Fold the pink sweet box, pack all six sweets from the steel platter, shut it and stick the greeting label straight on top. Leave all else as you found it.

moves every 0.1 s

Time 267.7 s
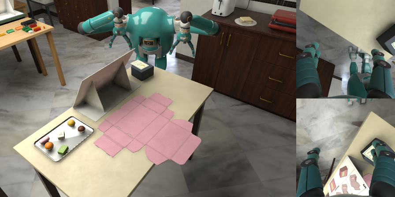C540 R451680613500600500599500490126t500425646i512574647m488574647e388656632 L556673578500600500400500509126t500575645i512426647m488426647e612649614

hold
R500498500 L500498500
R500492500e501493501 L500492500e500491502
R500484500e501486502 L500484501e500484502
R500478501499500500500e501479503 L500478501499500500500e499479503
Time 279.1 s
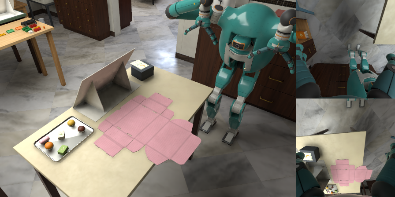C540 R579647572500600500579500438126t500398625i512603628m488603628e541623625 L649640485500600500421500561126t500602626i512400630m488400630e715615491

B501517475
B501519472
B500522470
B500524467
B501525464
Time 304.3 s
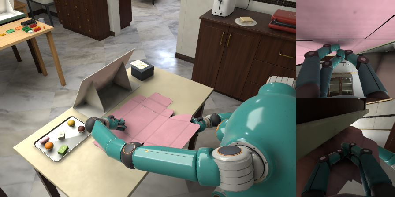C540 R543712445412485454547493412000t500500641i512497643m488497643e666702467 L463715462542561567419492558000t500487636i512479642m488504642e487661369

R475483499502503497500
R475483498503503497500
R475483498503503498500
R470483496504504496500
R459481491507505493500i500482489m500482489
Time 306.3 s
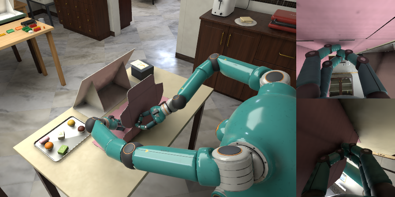C540 R488702445416552483538535414000t500501641i512497643m488497643e587647502 L463715462542561568419491558000t500487636i512481641m488505642e487661369

R487503503509496488500
R492502502
R503501499496501503500t500521486i500483490m500483490
R512502496489503511500t500518489i500486492m500486492
R515501496487503513500t500517489i500487492m500487492
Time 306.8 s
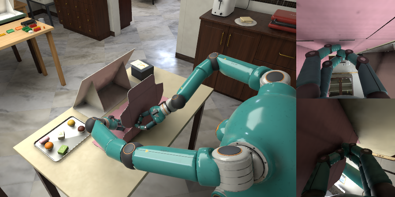C540 R489703445416551483538534414000t500501642i512498644m488497644e586645502 L463715462542561568419491558000t500488636i512481641m488505642e487661369

R514500496487503513500t500515491i500489494m500489494
R513502497487501511500
R513503499488500509500t500516490i500488493m500488493
R513503500489499508500t500514491i500489494m500489494
R513503500489499508500
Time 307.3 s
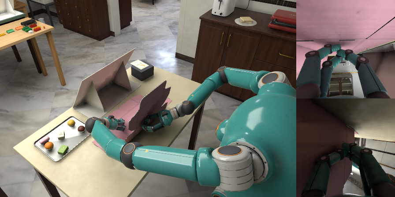C540 R497703443408531475532521408000t500500642i512498644m488498644e604667504 L463715462542561568419491558000t500488636i512481641m488505642e487661369

R512503500489499508500t500515490i500488493m500488493
R515502500489499508500t500516490
R522498500489498508500
R527495500488497509500
R528494501489497509500t500515490
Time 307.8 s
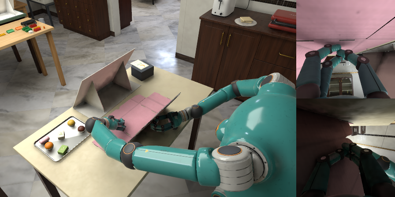C540 R509701442406511467534506406000t500500642i512498644m488498644e625685498 L463715462542561568419491558000t500488636i512481641m488505642e487661369

R523496501491498507500 L496505497500499502500
R511498502t500516490 L491491497501498505500
L483483496503497508500
R499500499 L475485497505495511500i500503500
Rt500515490 L471496496506493513500t500490492
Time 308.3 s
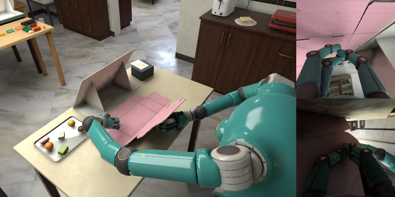C540 R513700442406505465535503406000t500500642i512498644m488498644e635692492 L454710460529562573417477552000t500488637i512481643m488505642e484659362

L469500496507493514500
Rt500516490 L472507496506494512500i500503499
L480522497504495508500
L489527499503497505500
Rt500515490 L496517499
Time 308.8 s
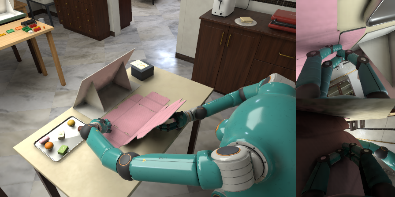C540 R513700441406504465535503406000t500500642i512498644m488498644e635692492 L443714460513557581418460541000t500488636i512484642m488505642e485663360

L498516497i500500501
Rt500516490
R498501501
hold
Rt500515490
R497501501
Rt500516490
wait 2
Rt500515490
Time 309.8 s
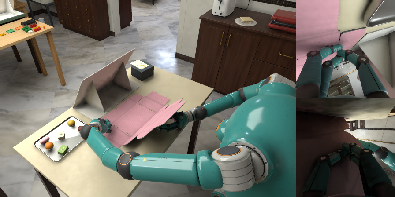C540 R513700441406505465535503406000t500500642i512498644m488498644e635692492 L443714460513558580418461541000t500488637i512484641m488505642e485663360

hold
Rt500516490
hold
hold
Rt500515490
hold
Rt500516490
hold
hold
Rt500515490
hold
Rt500516490
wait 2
Rt500515490
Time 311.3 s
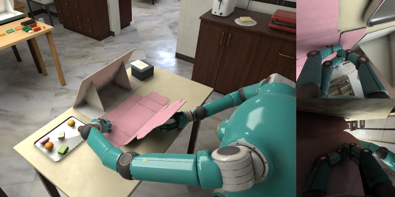C540 R513700441406505465535503406000t500500642i512498644m488498644e635692492 L443714460513558580418461541000t500488637i512484641m488506642e485663360

hold
Rt500516490
hold
hold
Rt500515490
hold
Rt500516490
hold
hold
Rt500515490
hold
Rt500516490
hold
hold
Rt500515490
hold
Rt500516490
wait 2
Rt500515490
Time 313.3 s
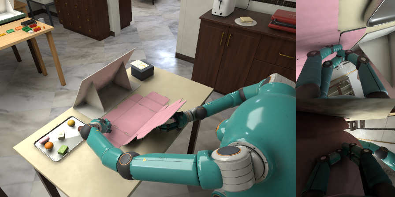C540 R513700441406505465535503406000t500500642i512498644m488498644e635692492 L443714460513558580418461541000t500488636i512484641m488506642e485663360

hold
Rt500516490
hold
hold
Rt500515490
hold
Rt500516490
hold
hold
Rt500515490
hold
Rt500516490
hold
hold
Rt500515490
hold
Rt500516490
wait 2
Rt500515490
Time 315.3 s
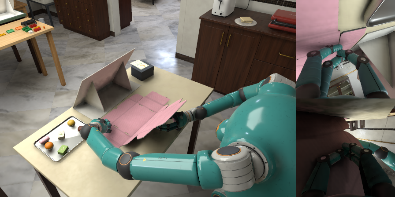C540 R513700441406505465535503406000t500500642i512498644m488498644e635692492 L443714460513558580418461541000t500488636i512484641m488506642e485663360

hold
Rt500516490
hold
hold
Rt500515490
hold
Rt500516490
hold
hold
Rt500515490
hold
Rt500516490
hold
hold
Rt500515490
hold
Rt500516490
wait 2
Rt500515490
Re502505497
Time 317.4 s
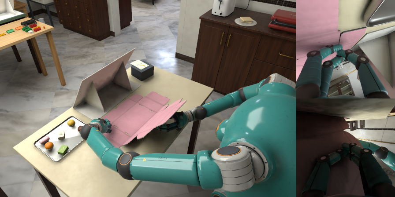C540 R513700441406505465535503406000t500500642i512498644m488498644e635692492 L443714460513558580418461541000t500488636i512484641m488506642e485663360

Rt500516490
Re503505496
R498501501
Rt500515490e503505495
Re503505495
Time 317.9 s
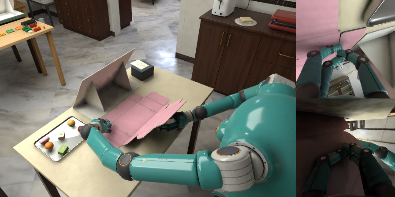C540 R513700441406504465535503406000t500500642i512498644m488498644e636695489 L443714460513558580418461541000t500488636i512485641m488506642e484663360

R493502502501500499500t500516490e497502498
R481504504503500497500e482497504
R471506505505501496500
R467507505506501495500t500515490
R469505504507501494500
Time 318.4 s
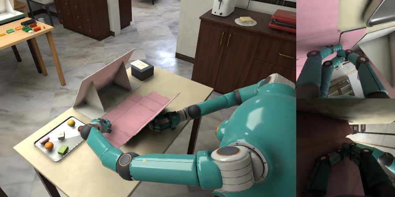C540 R503702443406511467534507406000t500500642i512498644m488498644e626693491 L443714460513558580418461541000t500488636i512485641m488506642e484663360

R474503503509502493500t500516490
R478502503511502492500
R479501502513502491500
R480500502513502490500t500515490
R482500503512500490500
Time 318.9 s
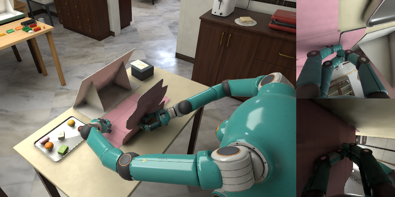C540 R492703445408531475532522408000t500500642i512498644m488498644e609682497 L443714460513558580418461541000t500488636i512485641m488506642e484663360

R483500504512499490500
R484499503512499490500t500516490
R484500503511498489500
R485502504510497489500
R486502504510497489500t500515490
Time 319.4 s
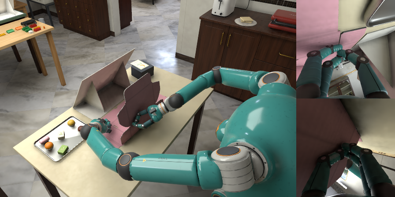C540 R484702447416552482540534415000t500500642i512498644m488498644e592663500 L443714460513558580418461541000t500488636i512485641m488506641e484663360

R486503504510497489500
R486503505509497489500t500521485i500482489m500483489
R487505506507497490500t500518489i500485492m500485492
R488506506506497491500t500514492i500488494m500488494
R488506506506497491500t500510494i500491496m500492496
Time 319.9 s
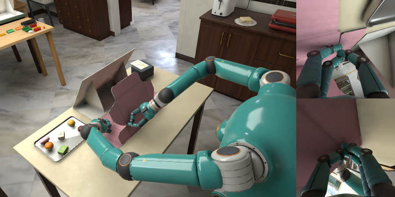C540 R479704450428569487551538423000t500500642i512498644m488498644e580647497 L443714460513558580418460541000t500488636i512485641m488506641e484663360

R488508506506497491500t500507496i500494497m500494497
R488510506506497491500t500503499i500497499m500497499
R489511506506498490500t500499501i500501501m500502501
R491510505505498491500i500501500m500501500 Li500499501
R494510504503498494500i500501501m500501500
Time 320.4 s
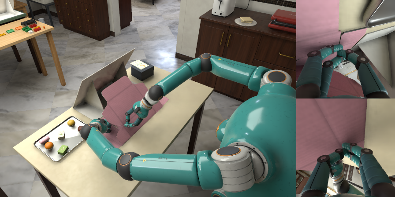C540 R474706452441581492560537429000t500499643i512500645m488500646e571640491 L442714460512558580418460541000t500488636i512486641m488507641e485663360

R495510504501499497500t500501500i500499500m500499499 L500515497499500501500
R498507503499501501500t500503498i500498499m500497498
R503502500496503508500t500504498i500497500m500496498 Li500498501
R507498497492503512500t500504498i500496499m500496498
R510495494491503512500t500506497i500495498m500494497
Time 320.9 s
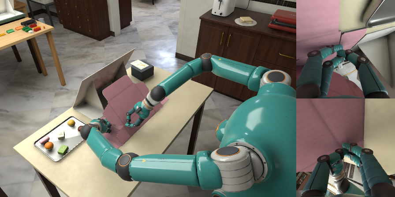C540 R476705452435576490556538426000t500500643i512500645m488500645e574642494 L442714460512558580418460541000t500488637i512486641m488506641e484663359

R510495494492503511500t500505498i500496498m500496498
R509496494492503510500t500510495i500490496m500490496
R510497494491503511500t500506497i500493497m500493497
R511499495489503512500t500501499i500497499m500497499
R512500496488503512500t500499501i500499500m500499500
